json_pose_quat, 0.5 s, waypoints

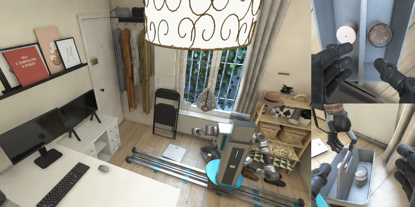R 273 -120 378, 77 58 -26, 60 -80 0, 99, tips 0 -60 145, 23 58 147, 0 58 147, -23 58 147. L 405 89 257, 0 0 -100, 40 -92 0, 32, tips 0 26 145, 23 -24 147, 0 -24 147, -23 -25 146. Base. Camera -1487 519 2060, 84 20 -51, 23 -97 -1
{"right": {"position": [0.273, -0.120, 0.378], "rotation": [0.193, -0.752, -0.254, -0.577], "gripper": 0.099, "thumb": [0.000, -0.060, 0.145], "index": [0.023, 0.058, 0.147], "middle": [0.000, 0.058, 0.147], "ring": [-0.023, 0.058, 0.147]}, "left": {"position": [0.405, 0.089, 0.257], "rotation": [0.000, 0.979, 0.204, -0.002], "gripper": 0.032, "thumb": [0.000, 0.026, 0.145], "index": [0.023, -0.024, 0.147], "middle": [0.000, -0.024, 0.147], "ring": [-0.023, -0.025, 0.146]}, "base": [0.000, 0.000, 0.000]}

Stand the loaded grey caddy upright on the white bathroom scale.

{"right": {"gripper": 0.100, "ring": [-0.023, 0.058, 0.146]}, "left": {"position": [0.406, 0.091, 0.226], "rotation": [0.000, 0.976, 0.218, 0.002], "gripper": 0.025, "thumb": [0.000, 0.022, 0.145], "index": [0.023, -0.019, 0.147], "middle": [0.000, -0.019, 0.147], "ring": [-0.023, -0.021, 0.146]}}
